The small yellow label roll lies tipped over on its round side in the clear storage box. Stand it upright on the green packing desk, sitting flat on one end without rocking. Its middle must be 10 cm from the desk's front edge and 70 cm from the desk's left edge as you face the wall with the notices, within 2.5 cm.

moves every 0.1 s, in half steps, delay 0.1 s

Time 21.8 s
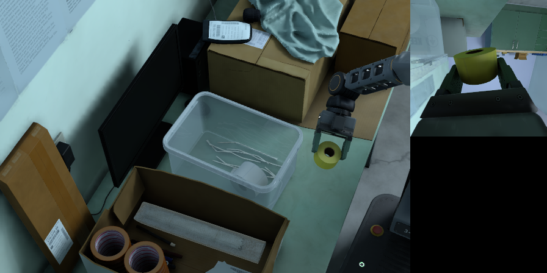C553 R563883517472545415596518478068e622802521

R497590516486510490500
R499588515486510490500
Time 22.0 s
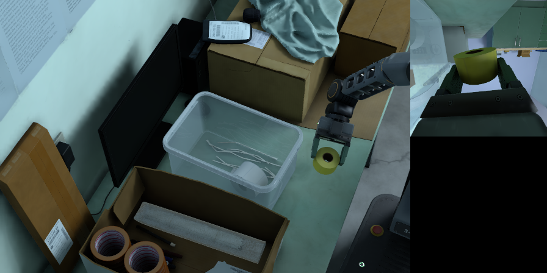C553 R562892519472541413596513475068e616806527

R500578513486510490500
R500562511488510490500
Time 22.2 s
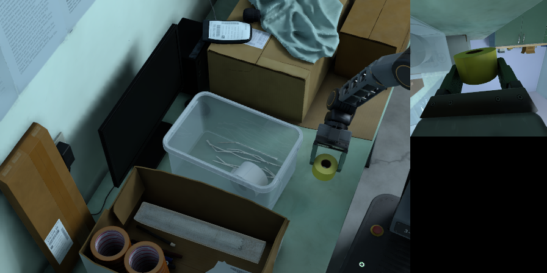C553 R562901520470537412595508471068e610811534

R498546507490508491500
R500532504493506494500
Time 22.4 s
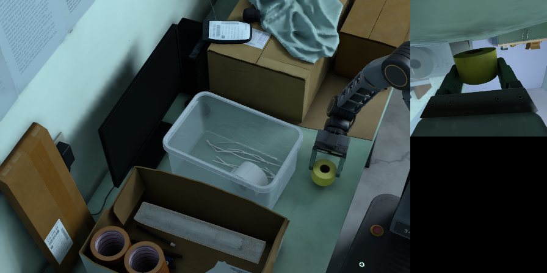C553 R562909522468533411594503467068e606817539

R499522503497502499500
R500514500
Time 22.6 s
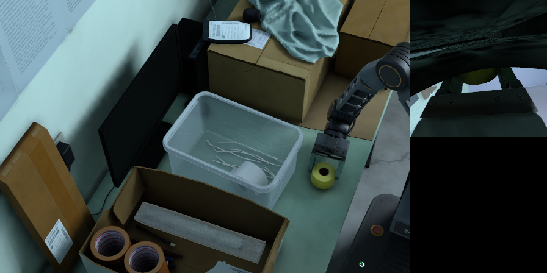C553 R562912522467532411594500465068e604820541

R500510500
R502508499
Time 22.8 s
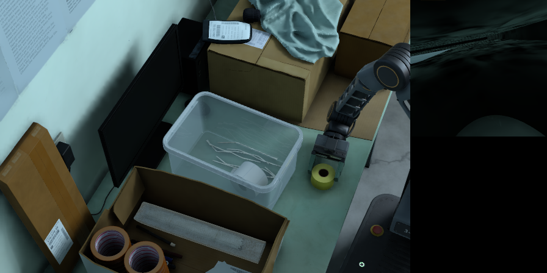C553 R562914522466531411594500465069e604821542

hold
hold
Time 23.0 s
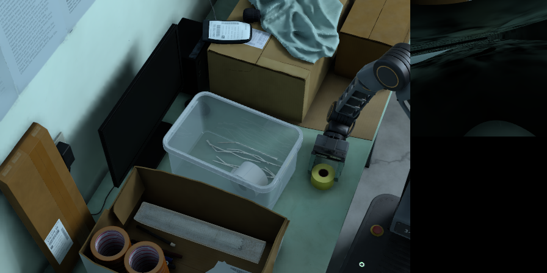C553 R562914522466531411594500465069e603821542

R502508499502500499525
hold
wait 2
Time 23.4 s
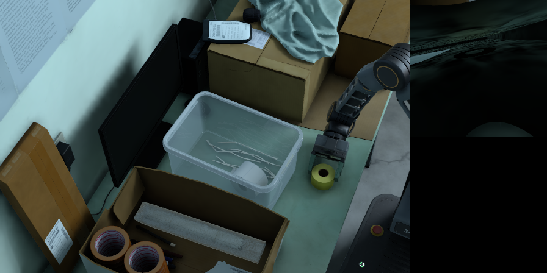C553 R562914522466531411593500465069e603822542

hold
hold
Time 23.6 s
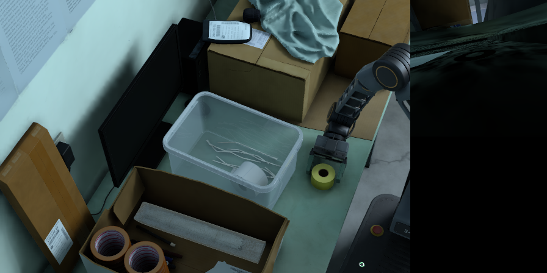C553 R562915522466531411593499464084e603822543

hold
hold
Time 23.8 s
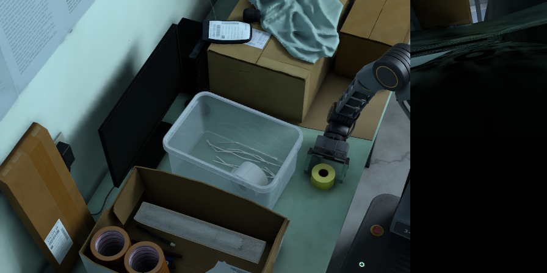C553 R562915522466532411593500464094e603822543

R501494502
R502486506
R505472513
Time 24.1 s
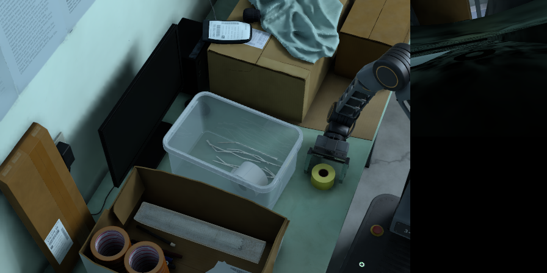C553 R562915522466532411593500465094e604822542

R510456522
R516444532
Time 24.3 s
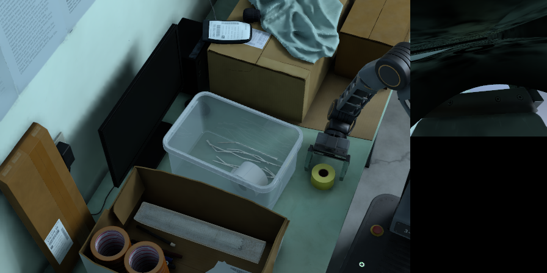C553 R563912524467532411594500465094e605820542

R523436538
R525436538
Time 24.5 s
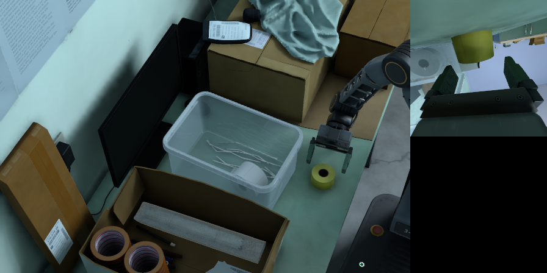C553 R564906527466532411593500464094e609816541

R522444530
R514462520
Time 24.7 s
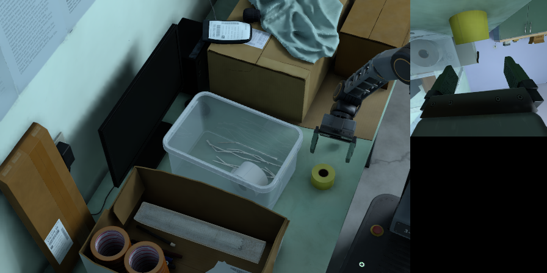C553 R567899531466532411593500464094e614813539

R506482511
R501496502
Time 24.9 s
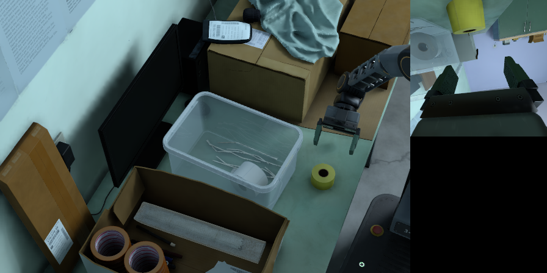C553 R569894534466532411593500464094e617811538

hold
hold
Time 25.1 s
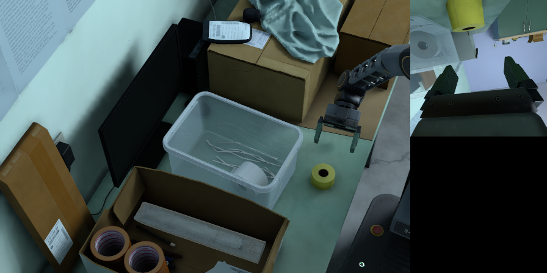C553 R569893534466532411593500464094e617810538

hold
hold
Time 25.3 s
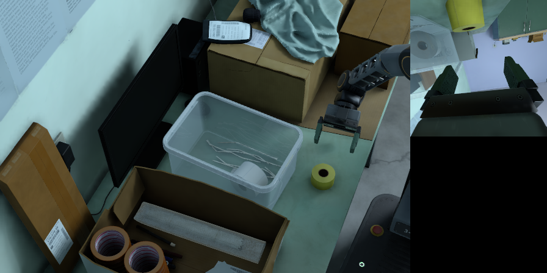C553 R569894534466532411593500465094e617810538

hold
hold
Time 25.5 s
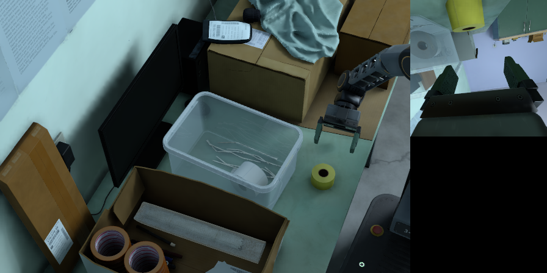C553 R569894534467532411593500465094e617810538

hold
hold
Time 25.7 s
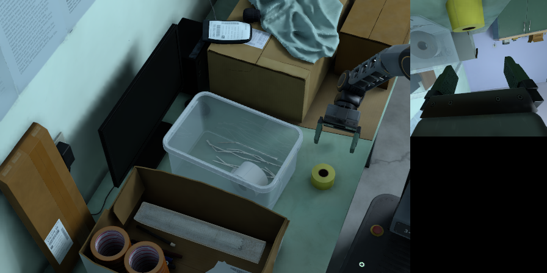C553 R569894534466532411593500465094e617810538

done
